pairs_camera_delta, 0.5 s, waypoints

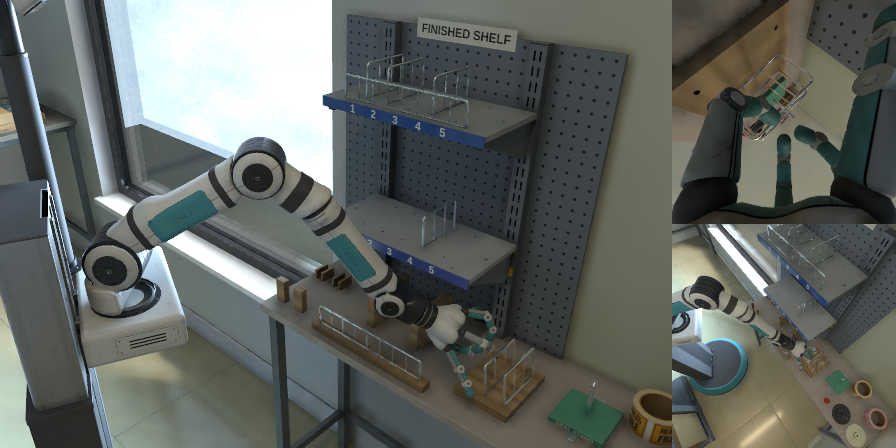R 339 275 1362, 87 46 16, 42 -54 -73, 24, tips 0 -20 132, 113 -37 129, 12 16 132, -12 16 133, -108 -35 134. Base. Camera 988, 0 -89 -46

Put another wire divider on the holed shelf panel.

position x=+31 y=+13 z=+11 rotation rx=-0.1 ry=+0.2 rz=+0.2 grip=+1 thumb thumb_x=+0 thumb_y=+0 thumb_z=+0 index index_x=-1 index_y=+0 index_z=+0 middle middle_x=+0 middle_y=+0 middle_z=+0 ring ring_x=+0 ring_y=+1 ring_z=+0 little little_x=-4 little_y=-1 little_z=-4
